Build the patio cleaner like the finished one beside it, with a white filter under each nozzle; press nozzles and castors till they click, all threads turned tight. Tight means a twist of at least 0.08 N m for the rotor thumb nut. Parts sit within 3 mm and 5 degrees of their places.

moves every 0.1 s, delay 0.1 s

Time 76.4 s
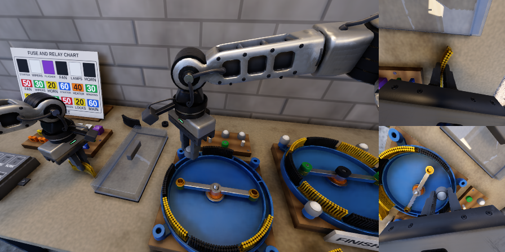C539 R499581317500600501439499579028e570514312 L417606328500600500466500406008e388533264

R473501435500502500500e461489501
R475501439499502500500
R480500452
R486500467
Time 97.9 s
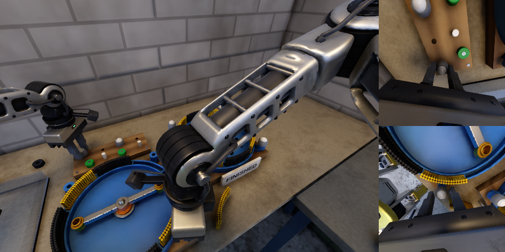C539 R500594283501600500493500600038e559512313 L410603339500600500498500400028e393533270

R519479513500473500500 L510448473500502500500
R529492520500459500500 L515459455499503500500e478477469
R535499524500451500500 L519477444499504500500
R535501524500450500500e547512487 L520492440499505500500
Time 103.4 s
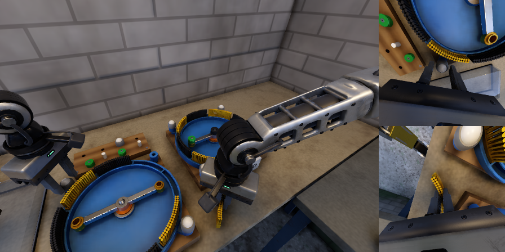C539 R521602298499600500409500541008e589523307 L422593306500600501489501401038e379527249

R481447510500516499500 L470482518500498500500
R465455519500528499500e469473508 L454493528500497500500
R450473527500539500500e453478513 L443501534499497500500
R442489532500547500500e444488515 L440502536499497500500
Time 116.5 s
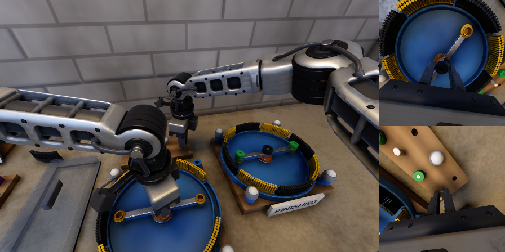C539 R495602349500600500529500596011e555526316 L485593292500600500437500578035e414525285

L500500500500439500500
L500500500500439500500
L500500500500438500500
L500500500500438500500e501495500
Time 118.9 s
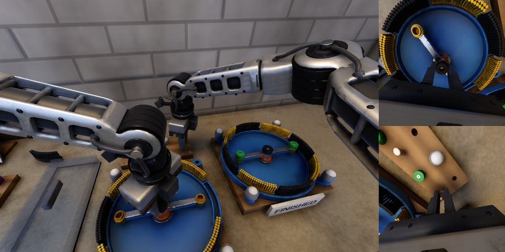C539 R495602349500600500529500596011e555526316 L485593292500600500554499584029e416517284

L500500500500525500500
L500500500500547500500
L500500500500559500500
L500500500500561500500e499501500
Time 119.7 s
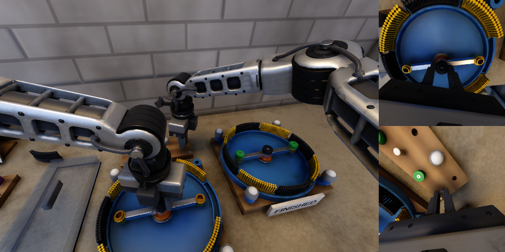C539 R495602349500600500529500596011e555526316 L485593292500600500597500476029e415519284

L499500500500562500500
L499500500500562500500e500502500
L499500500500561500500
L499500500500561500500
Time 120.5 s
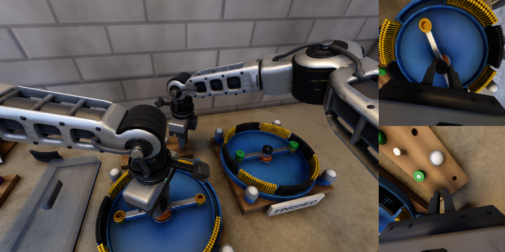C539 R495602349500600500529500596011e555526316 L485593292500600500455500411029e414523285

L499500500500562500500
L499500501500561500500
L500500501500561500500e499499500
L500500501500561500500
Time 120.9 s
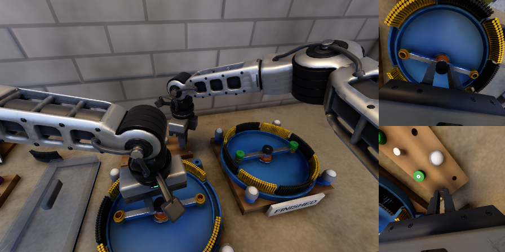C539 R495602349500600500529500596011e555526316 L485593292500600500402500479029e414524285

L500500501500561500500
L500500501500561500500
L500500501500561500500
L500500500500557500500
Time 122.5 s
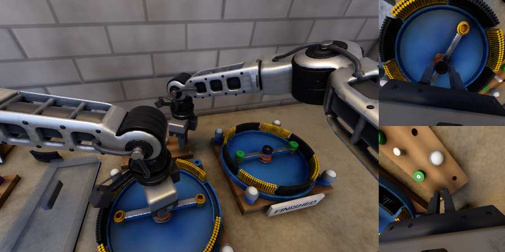C539 R495603349500600500529500596011e555526316 L484594292500600500445500584035e414526285

L500500500500439500500
L500500500500438500500
L500500500500438500500e501496500
L500500500500439500500
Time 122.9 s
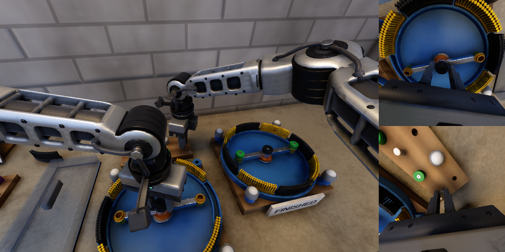C539 R495602349500600500529500596011e555526316 L485593292500600500401500511035e414525285

L500500500500439500500
L500500500500439500500
L500500500500439500500e501496500
L500500500500439500500
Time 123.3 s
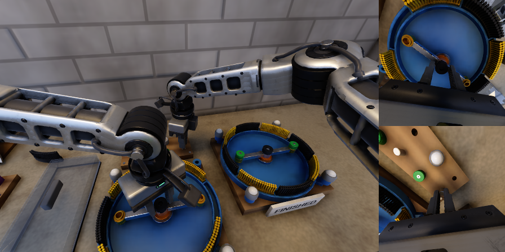C539 R495602349500600500529500596011e555526316 L484594292500600500430500429035e414524285

L500500500500439500500
L500500500500438500500
L500500500500438500500e499494499
L500500500500439500500
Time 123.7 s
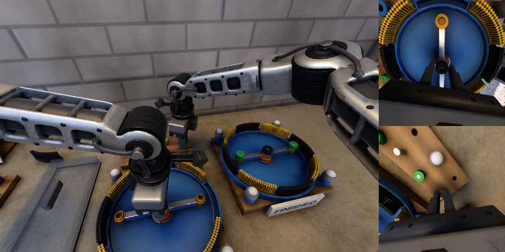C539 R495603349500600500529500596011e555526316 L485594292500600500512500401035e415523285

L500500500500439500500
L500500500500439500500
L500500500500439500500
L500500500500439500500e503495500
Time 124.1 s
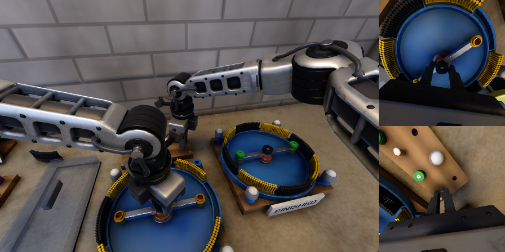C539 R495602349500600500529500596011e555526316 L485593292500600500585500447035e415521285

L500500500500439500500
L500500500500439500500
L500500500500439500500
L500500500500439500500e503493499
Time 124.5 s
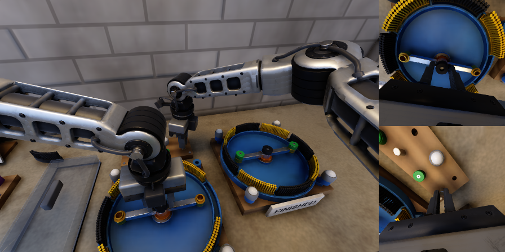C539 R495603349500600500529500596011e555526316 L485594292501600500594500533035e415519284

L500500500500452500489
L500500500500476500500
L500500500500493500500
hold
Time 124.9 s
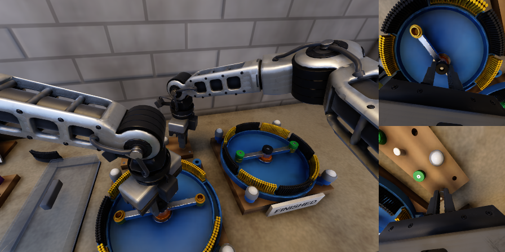C539 R495602349500600500529500596011e555526316 L484593292501600500555500584027e416517284

L500500500500514500496
L500500500500537500500
L500500500500554500500
L500500500500560500500
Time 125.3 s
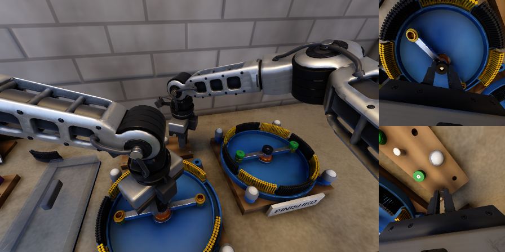C539 R495602349500600500529500596011e555526316 L485593292501600500573499569027e415518284

L500500500500561500500
L500500500500562500500e499501500
L500500500500562500500
L500500500500561500500
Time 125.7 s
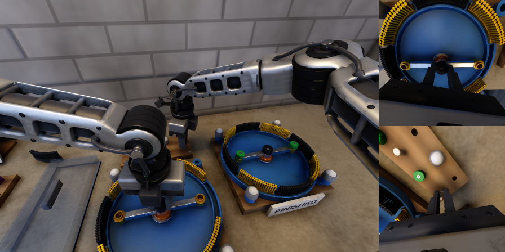C539 R495602349500600500529500596011e555526316 L485593292501600500599499487027e415520284

L499500500500561500500
L499500500500561500500
L499500500500561500500e499501500
L499500500500561500500
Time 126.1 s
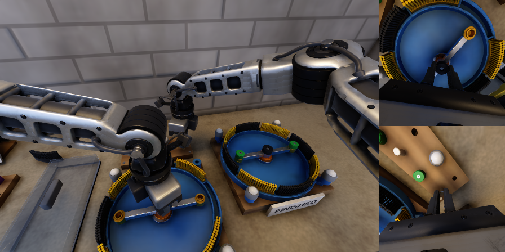C539 R495602349500600500529500596011e555526316 L485593292500600500552500414027e415522285

L499500500500562500500
L499500500500562500500
L499500500500561500500
L499500500500561500500e500502500
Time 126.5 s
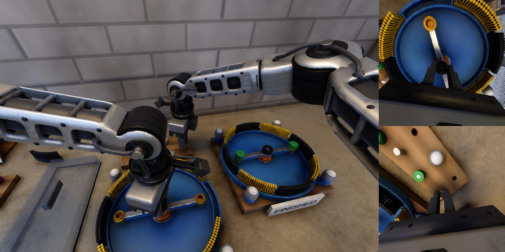C539 R495602349500600500529500596011e555526316 L485594292500600500465500406027e414523285

L499500501500561500500
L499500501500561500500
L499500501500561500500
L499500501500561500500e501500500
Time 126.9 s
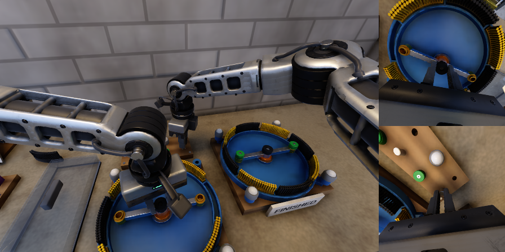C539 R495602349500600500529500596011e555526316 L485594292500600500405500468027e414524285

L500500501500561500500
L500500501500562500500
L500500501500562500500
L500500501500561500500
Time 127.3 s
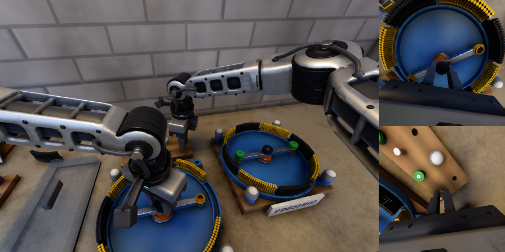C539 R495602349500600500529500596011e555526316 L485594292500600500416500555027e414525285

L500500501500547500510e500499500
L500500501500524500508
hold
L500500499
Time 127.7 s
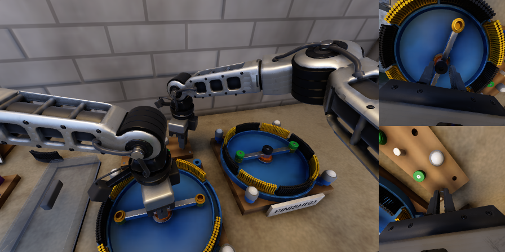C539 R495602349500600500529500596011e555526316 L484594292500600500467500594035e414525285

L500500499500486500500
L500500499500463500500
L500500500500446500500
L500500500500440500500
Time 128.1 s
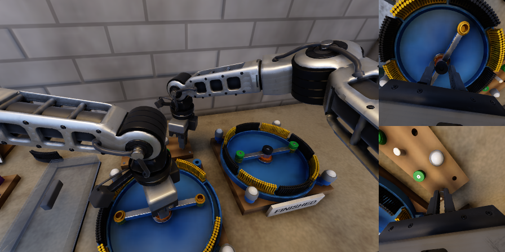C539 R495603349500600500529500596011e555526316 L484594292500600500445500584035e414526285

L500500500500439500500e502497500
L500500500500438500500
L500500500500438500500
L500500500500439500500
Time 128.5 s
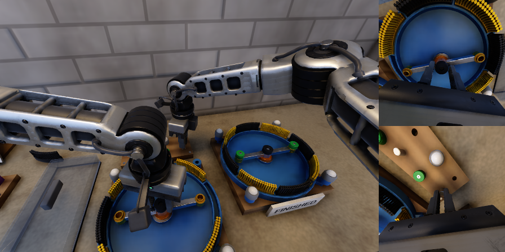C539 R495602349500600500529500596011e555526316 L484594292500600500401500511035e414525285

L500500500500439500500e502496500
L500500500500439500500
L500500500500439500500
L500500500500439500500
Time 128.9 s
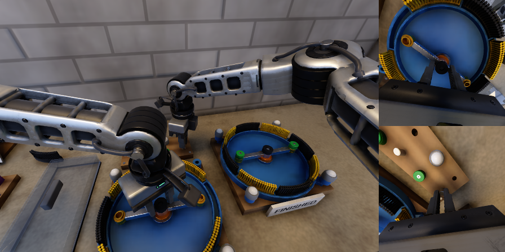C539 R495602349500600500529500596011e555526316 L485594292500600500430500429035e414524285

L500500500500438500500e502496500
L500500500500438500500
L500500500500439500500
L500500500500439500500
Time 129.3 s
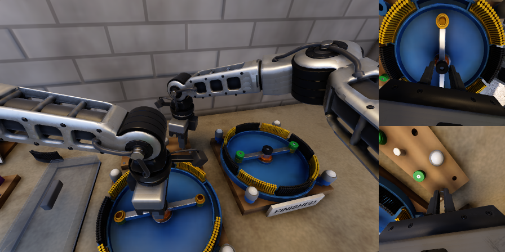C539 R495603349500600500529500596011e555526316 L484594292500600500512500401035e414523285

L500500500500439500500e501494499
L500500500500439500500
L500499500500439500500
L500500500500439500500
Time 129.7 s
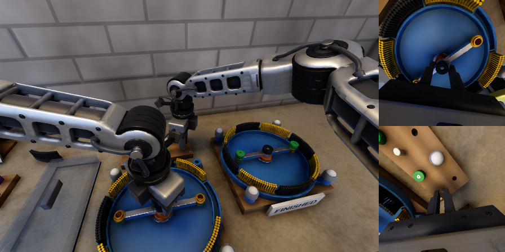C539 R495602349500600500529500596011e555526316 L484593292501600500585499447035e415520285

L500500500500439501500
L500500500500439501500
L500500500500438500500e503494500
L500500500500439500500
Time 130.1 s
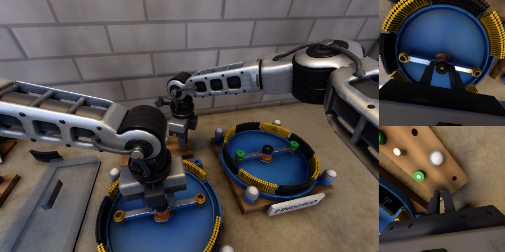C539 R495602349500600500529500596011e555526316 L484593292500600500594500533035e415519285

L500500500500453500500
L500500500500476500500
L500500500
hold
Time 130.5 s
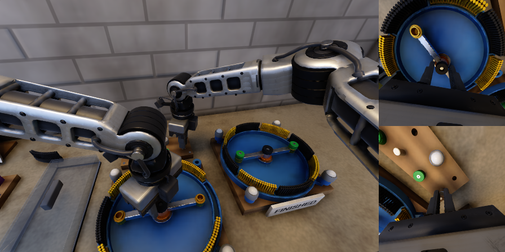C539 R495603349500600500529500596011e555526316 L484594292500600500555500584035e416518284

hold
L500500500500500500488
hold
hold
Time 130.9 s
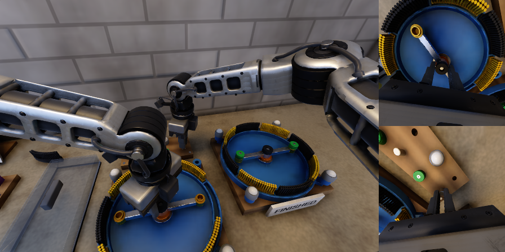C539 R495603349500600500529500596011e555526316 L484594292500600500554500584028e416518284

hold
L500500500500513500500
L500500500500537500500
L500500500500554500500
L500500500500560500500e499502500
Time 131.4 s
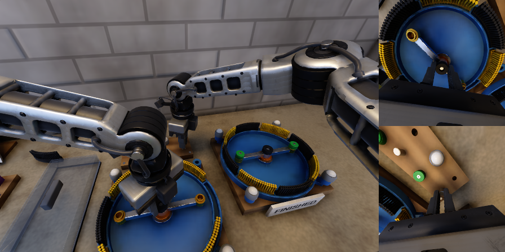C539 R495603349500600500529500596011e555526316 L484594292500600500573500569028e415519285

L500500500500561500500
L500500500500562500500
L500500500500562500500
L500500500500561500500
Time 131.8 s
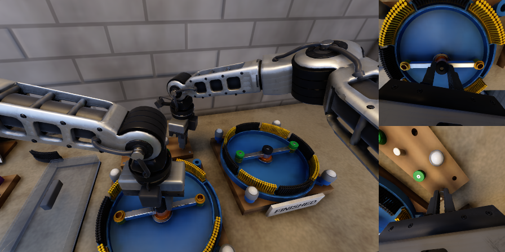C539 R495602349500600500529500596011e555526316 L485594292500600500599500487028e415520285

L499500500500561500500e500502500
L499500500500561500500
L499500500500561500500
L499500500500561500500
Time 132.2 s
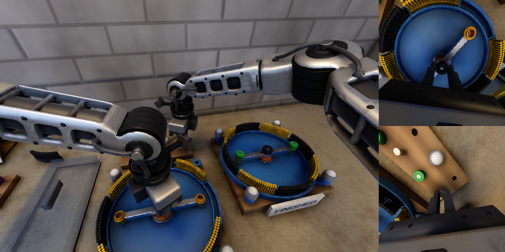C539 R495602349500600500529500596011e555526316 L485594292500600500552500414028e415522285

L499500500500562500500
L499500500500562500500e501501500
L499500500500561500500
L499500500500561500500
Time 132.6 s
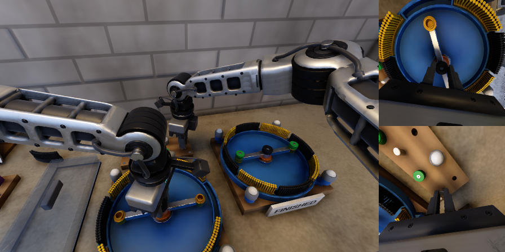C539 R495603349500600500529500596011e555526316 L485594292501600500465500406028e414523285

L499500501500561500500
L499500501500561500500
L499500501500561500500e501499500
L499500501500561500500
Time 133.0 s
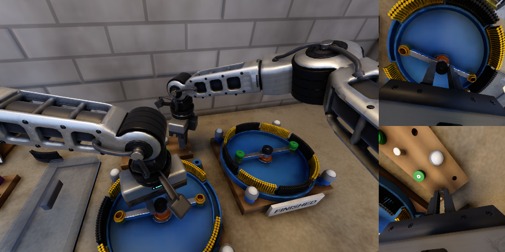C539 R495602349500600500529500596011e555526316 L485594292500600500405500468028e414525285

L500500501501561500500
L500500501501562500500
L500500501500562500500
L500500501500561500500
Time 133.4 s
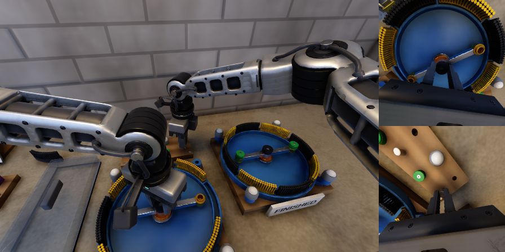C539 R495602349500600500529500596011e555526316 L485594292500600500416500555028e414525285

L500500501500547500510e500498500
R500500500 L500500501500524500507
hold
hold
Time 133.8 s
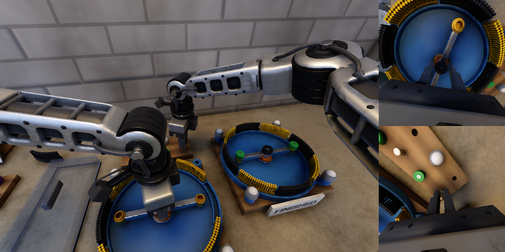C539 R495602349500600500529500596011e555526316 L484594292500600500467500594038e414525285

L500500499500487500500
L500500499500463500500
L500500500500446500500
L500500500500440500500
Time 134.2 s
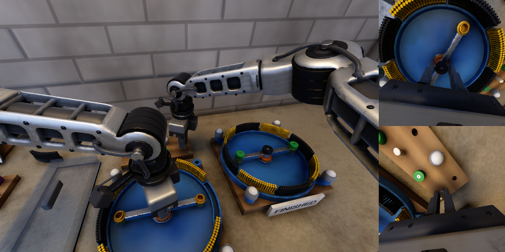C539 R495603349500600500529500596011e555526316 L484594292500600500446500584035e414525285

L500500500500440500500e502497500
L500500500500440500500
L500500500500439500500
L500500500500439500500
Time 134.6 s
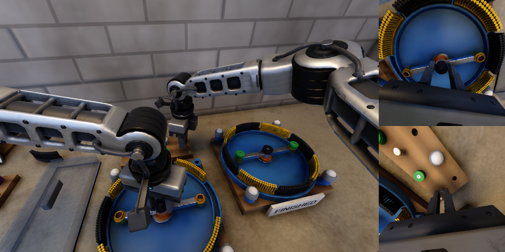C539 R495602349500600500529500596011e555526316 L484594292500600500401500512035e414525285

L500500500500439500500e502496500
L500500500500439500500
L500500500500440500500
L500500500500440500500
